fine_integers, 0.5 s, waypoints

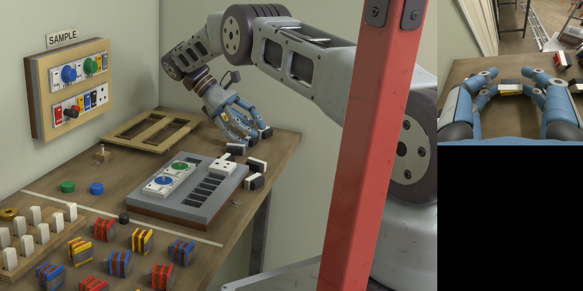R 907 -149 811, -65 -48 -59, -59 81 0, 38, tips 18 -28 146, 18 27 146, -18 30 146, -18 -30 147. Base. Camera -35 469 1265, 80 -45 -40, -47 -88 5
90669,-14892,81117,6923,-21150,3555,3841,1849,-2767,14618,1842,2674,14625,-1842,2960,14633,-1842,-2987,14702,0,0,0

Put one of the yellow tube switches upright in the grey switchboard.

92041,-13791,84636,8937,-22622,1881,4067,1849,-2843,14634,1842,2816,14642,-1842,2767,14633,-1842,-2850,14701,-3,-2,-2
